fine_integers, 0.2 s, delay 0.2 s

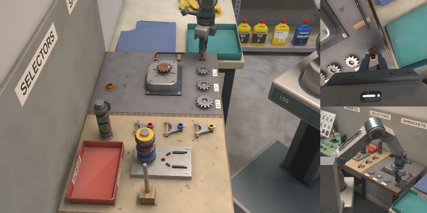R 166 -458 52, 0 0 -100, -90 -44 0, 25. Base. Camera 994 284 809, -45 -56 -70, -77 64 -2
16574,-45829,5158,26637,-16613,55,2467,0,0,0

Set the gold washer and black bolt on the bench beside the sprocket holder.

16614,-45833,4885,26632,-16612,54,0,8,-1,-2
